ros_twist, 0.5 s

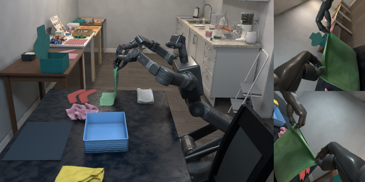R 584 -115 1075, 51 10 -85, 68 56 47, 0, tips 16 45 123, 21 54 125, 4 55 125, -12 50 122, -28 52 109. L 586 99 1048, 50 -11 -86, -52 75 -40, 1, tips 15 -41 123, 20 -57 126, 5 -56 124, -12 -51 122, -28 -53 109. Base. Camera 481 2012 1632, -2 -93 -37, -100 1 2

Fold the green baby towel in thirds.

right_twist: {linear: {x: -0.102, y: 0.000, z: -0.099}, angular: {x: -0.09, y: 0.30, z: 0.11}}
right_gripper: {position: 0.000}
right_thumb: {thumb_x: -0.002, thumb_y: 0.001, thumb_z: -0.001}
right_index: {index_x: 0.000, index_y: -0.002, index_z: 0.000}
right_middle: {middle_x: 0.000, middle_y: 0.000, middle_z: 0.000}
right_ring: {ring_x: 0.000, ring_y: -0.002, ring_z: 0.000}
right_little: {little_x: 0.000, little_y: -0.002, little_z: 0.000}
left_twist: {linear: {x: -0.099, y: 0.000, z: -0.097}, angular: {x: 0.01, y: 0.31, z: 0.05}}
left_gripper: {position: 0.000}
left_thumb: {thumb_x: 0.000, thumb_y: 0.000, thumb_z: 0.000}
left_index: {index_x: 0.000, index_y: 0.000, index_z: 0.000}
left_middle: {middle_x: 0.000, middle_y: 0.000, middle_z: 0.000}
left_ring: {ring_x: 0.000, ring_y: 0.000, ring_z: 0.000}
left_little: {little_x: 0.000, little_y: 0.000, little_z: 0.000}
cmd_vel: {linear: {x: 0.000, y: 0.000}, angular: {z: 0.000}}
